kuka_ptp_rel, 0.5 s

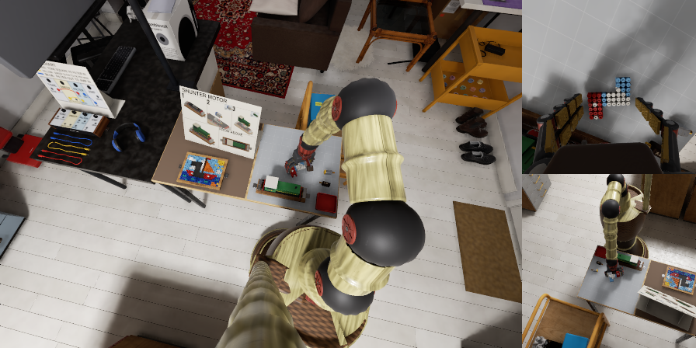R joints -22 28 45 90 0 16 -16, 489 188 27, 0 0 -100, 63 -78 0, 105. Torso joints 339. Base. Camera 30 216 1003, 33 14 -93, 38 -92 0

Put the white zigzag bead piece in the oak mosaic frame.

PTP_REL {A1 0.00, A2 0.60, A3 0.10, A4 -0.40, A5 -0.10, A6 -0.22, A7 0.09}
GRIP(81.4)
